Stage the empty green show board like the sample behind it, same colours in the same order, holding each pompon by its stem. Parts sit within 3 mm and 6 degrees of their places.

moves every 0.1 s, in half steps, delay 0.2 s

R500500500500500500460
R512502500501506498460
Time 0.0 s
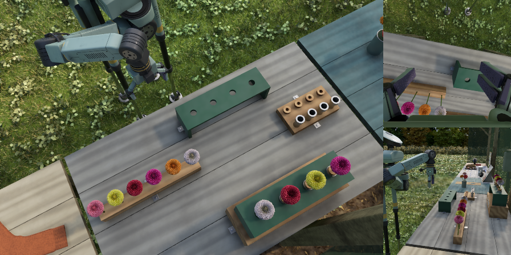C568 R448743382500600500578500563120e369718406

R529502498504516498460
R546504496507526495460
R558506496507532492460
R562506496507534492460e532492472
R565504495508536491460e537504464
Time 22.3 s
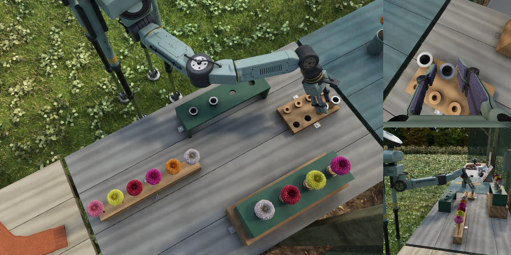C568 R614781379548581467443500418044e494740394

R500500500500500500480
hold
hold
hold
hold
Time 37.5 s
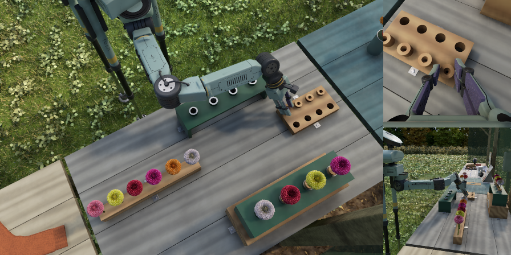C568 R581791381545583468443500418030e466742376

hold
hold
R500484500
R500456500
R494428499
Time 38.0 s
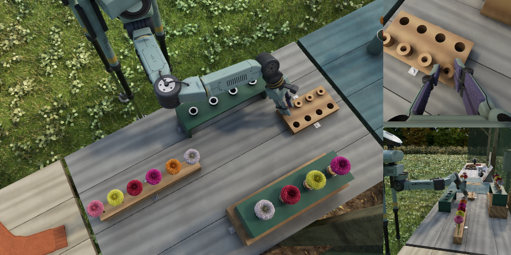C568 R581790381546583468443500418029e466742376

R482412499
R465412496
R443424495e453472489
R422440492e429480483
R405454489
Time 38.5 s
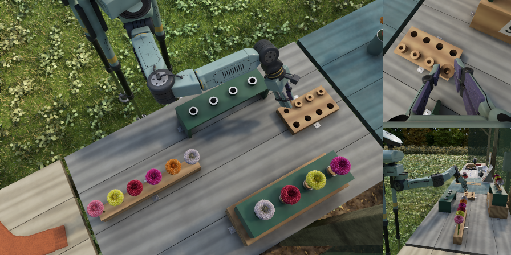C568 R576771380546583468443500418029e463733376

R398466490
R396476489
R396482489
R393486490
R393494490
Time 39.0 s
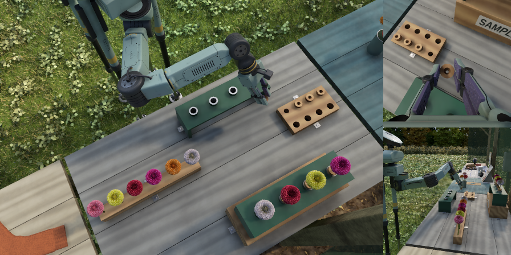C568 R547759378546583468443500418029e434729372

R393500490
R395504491
R393506490
R391506489
R393506490e396544533
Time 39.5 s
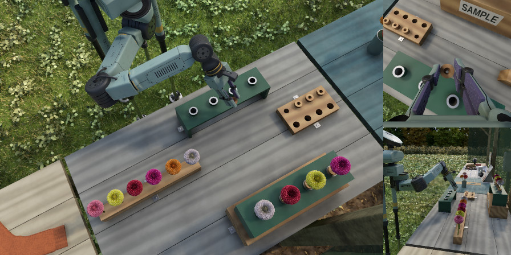C568 R520759376546583468443500418029e411732374

R395508491
R399512491
R413516492
R439524493
R465524496
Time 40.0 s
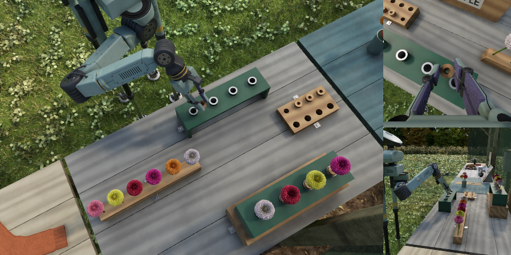C568 R492761374546583468443500418029e383744384

hold
hold
hold
R498512499
R498524499
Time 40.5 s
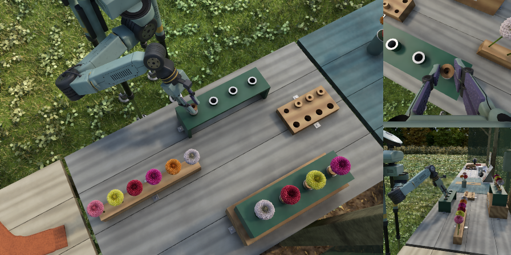C568 R486764373545583468443500418029e375749390

R500526500
R499524502
R499514502
R500504500
hold
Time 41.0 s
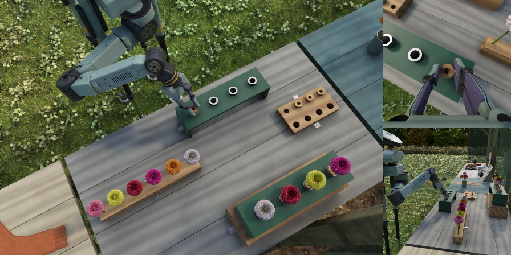C568 R485770373546583468443500418029e374753391

hold
R500500500500500500513
hold
hold
hold
hold
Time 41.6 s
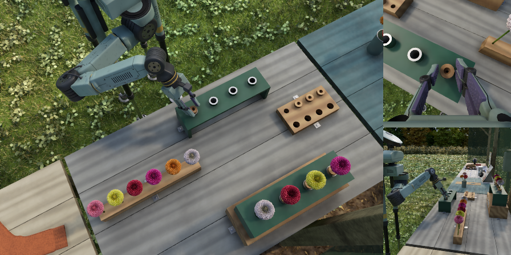C568 R485770373545583468443500418042e374753391

hold
R500486500
R501458503
R521448507
R558462512
R587486513
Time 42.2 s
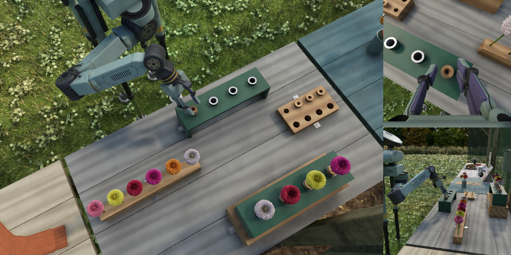C568 R487762374546583468443500418042e377748389

R602502515
R607508518
R609510519
R610510517e608480465
R608510516499500497500
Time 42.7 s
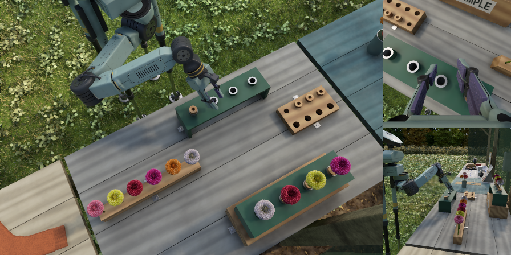C568 R514762378545584469443500418042e402736376

R608512516
R608512516
R610512517
R610512517
R610512517
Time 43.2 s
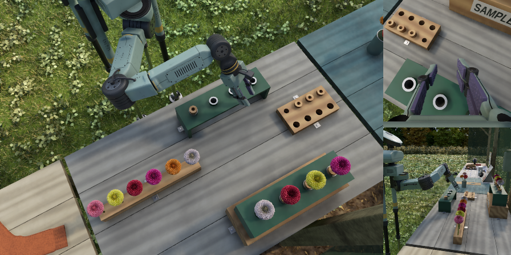C568 R544765382545583469443500418042e432731371

R610510517
R607510515
R607512515
R607516515
R602520515
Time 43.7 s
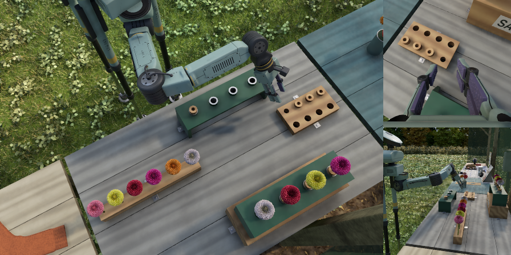C568 R573768386545583468443500418042e461730376

R585534512498500496500
R558556503
R532572497
R513576494
R503568495
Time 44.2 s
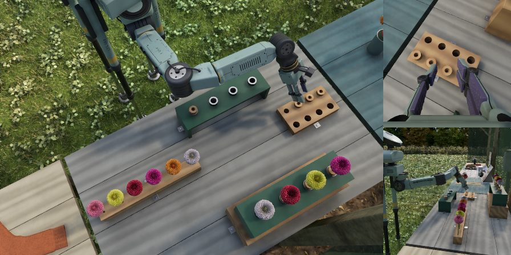C568 R592777388546583468443500418042e477734383

R500554496
R499534497
hold
hold
R500500500
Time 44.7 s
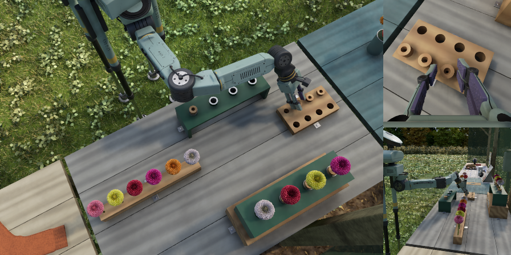C568 R593791387546582468443500418042e478742382

hold
R500500500500500500478
hold
hold
hold
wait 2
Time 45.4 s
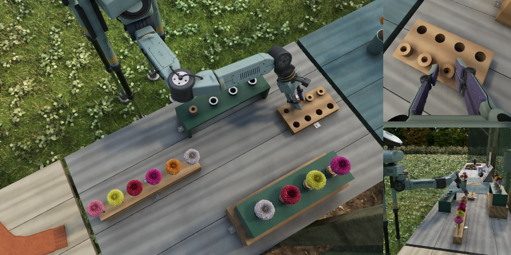C568 R593791387547582468443500418030e478742382

hold
hold
R500484500
R500454500
R493426501
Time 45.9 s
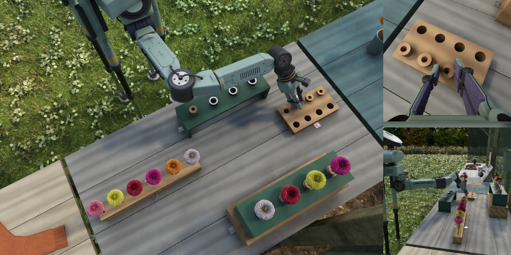C568 R593791387547582468443500418029e478742382

R480410498
R461410496
R436422496
R417438496
R404456494
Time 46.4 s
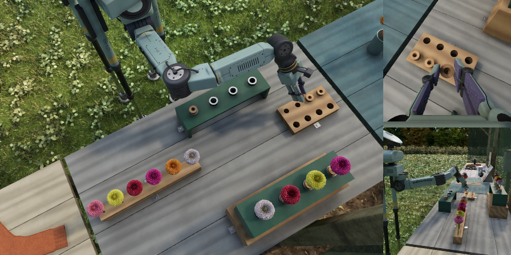C568 R587770387547582468443500418029e471730380

R396470493501500503500e410488472
R391478493e406498474
R388484494
R390492495
R388498494
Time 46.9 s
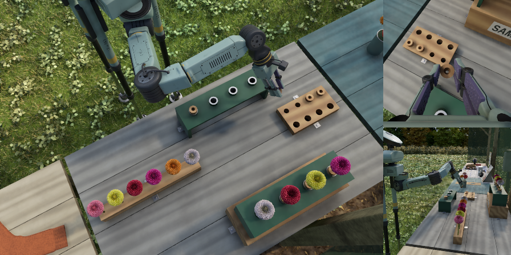C568 R563760386547582467443500418029e451727374

R388504491
R387506493
R389508492
R391510493
R391512493
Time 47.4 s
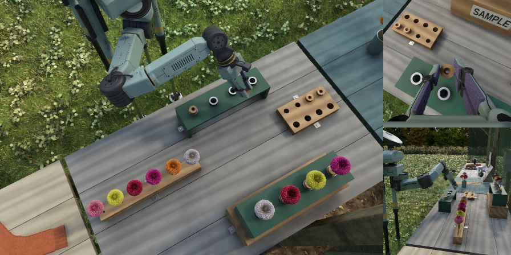C568 R532759385547582467443500418029e422730372

R408516496
R435524497
R464524498
R485514498
hold
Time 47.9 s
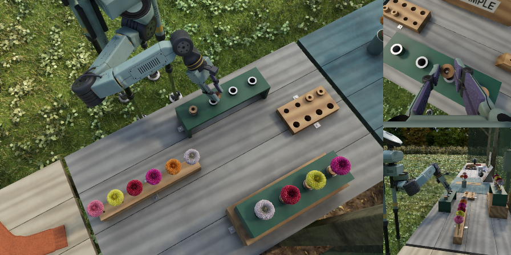C568 R507762384547582468443500418029e396738378

hold
hold
R502512501
R502524501
R502526501
R500522500e499520497
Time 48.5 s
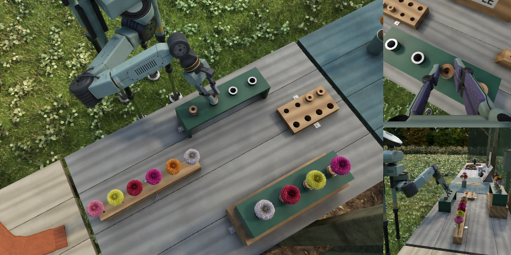C568 R505765384546583468443500418029e394740379

hold
R500504500
hold
hold
R500500500500498500513
hold
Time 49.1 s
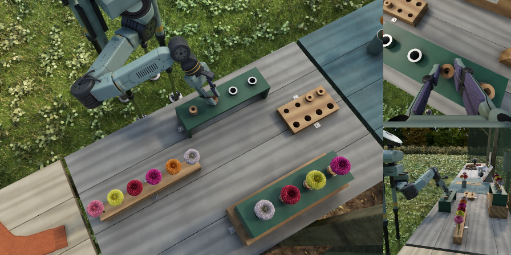C568 R505769384546583468443500418029e394744378

R500500500
hold
hold
hold
R500484500
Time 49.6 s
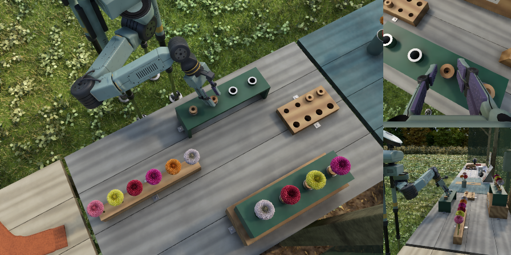C568 R505770384547583468443500418042e394744378

R501456503
R522448506
R561466510
R594488512
R609502514
R611508515
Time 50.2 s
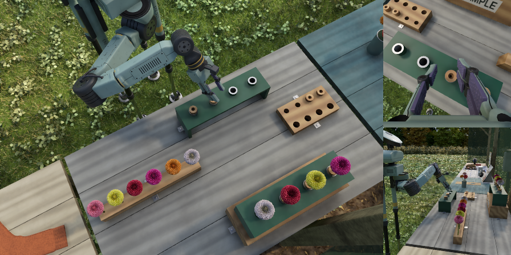C568 R514761385546583468444500417042e407734375

R611512515
R611512515499500497500
R614512514
R614514514
R610514512
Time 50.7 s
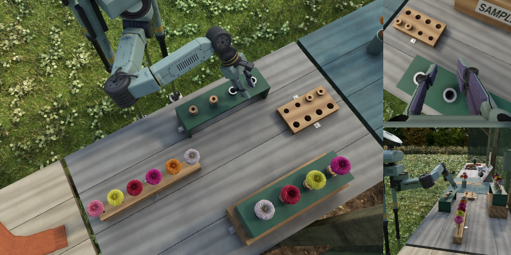C568 R544763389546583468443500418042e438728372

R614512514
R611512515
R611512515498500496500
R612514513
R610516512
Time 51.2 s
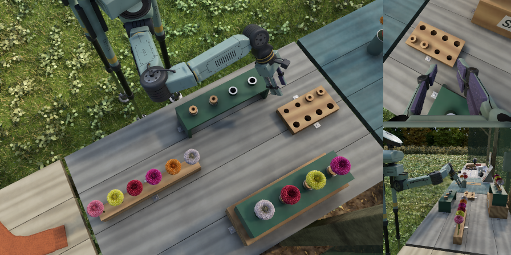C568 R575766392546583468443500418042e466728379

R610520512
R592534509
R563556503
R536574497
R516578493
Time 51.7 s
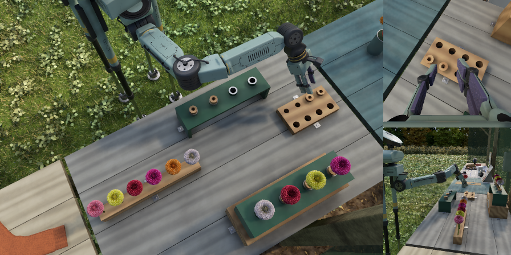C568 R602773395547582468443500418042e488734390

R505568496
R499554497
R499534497
R498516499
R500504500
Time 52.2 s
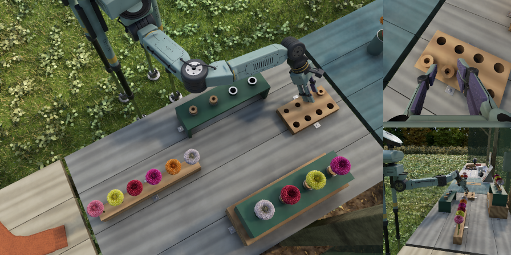C568 R606789394548582467443500418042e490741390

hold
hold
R500500500500500500478
hold
hold
hold
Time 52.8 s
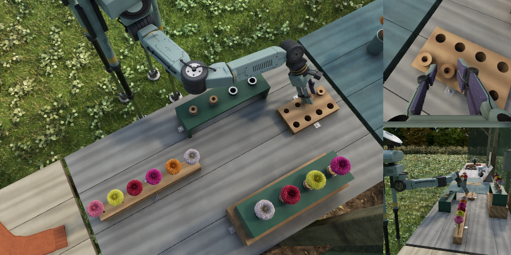C568 R606791394548582467443500418042e489742389

hold
hold
hold
hold
R500484500
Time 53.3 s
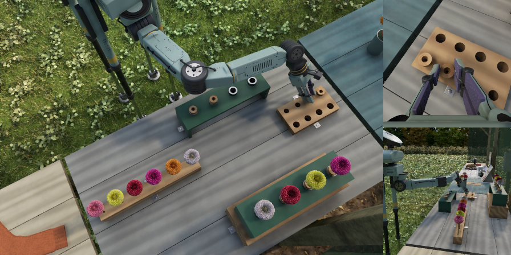C568 R606791394548582467443500418029e489742389

R500456500
R496430500
R484418500
R468414500
R447420500
